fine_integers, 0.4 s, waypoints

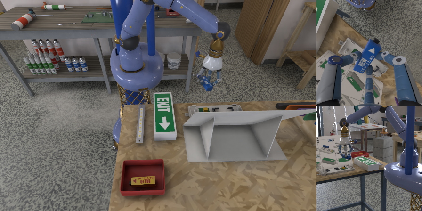R 407 344 150, -1 0 -100, 2 100 0, 35, tips 0 -29 147, 21 12 145, -20 12 145. Base. Camera 1039 -62 691, -69 16 -71, 23 97 -1
40684,34444,15027,-250,-31289,47,3532,0,-2937,14660,2055,1200,14534,-2048,1215,14521,0,0,0

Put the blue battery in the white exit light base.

40707,34455,15054,-248,-31293,51,1981,0,-2065,14377,2034,630,14431,-2026,646,14418,1731,5754,-1425
